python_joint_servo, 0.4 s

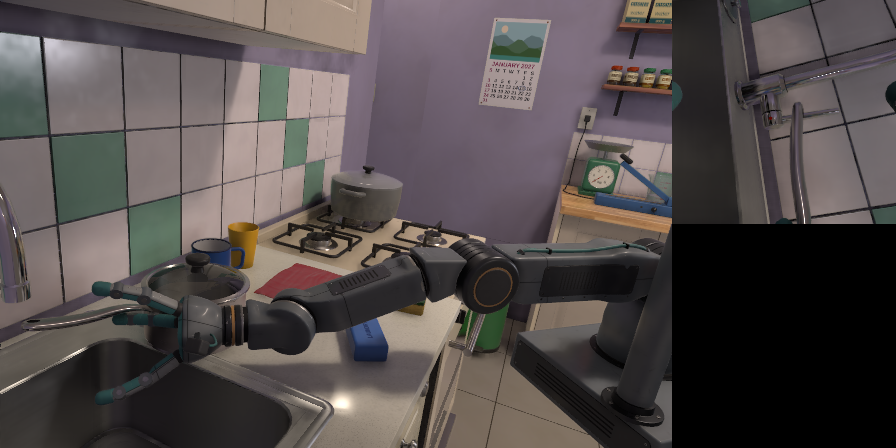R joints -85 83 27 2 -22 54, 139 949 90, 7 100 -3, 71 -3 70, 142, tips 0 -82 147, 71 41 147, -71 41 146. Torso joints 509. Camera -483 875 456, 89 -34 -30, -33 -94 10
arm.servo_j([-1.481, 1.453, 0.470, 0.032, -0.380, 0.945])
arm.gripper.move(0.142)
arm.move_thumb(0.000, -0.082, 0.147)
arm.move_index(0.071, 0.041, 0.147)
arm.move_middle(-0.071, 0.041, 0.146)
torso.move(0.509)

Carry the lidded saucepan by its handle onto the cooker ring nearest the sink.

arm.servo_j([-1.480, 1.441, 0.484, 0.044, -0.420, 0.950])
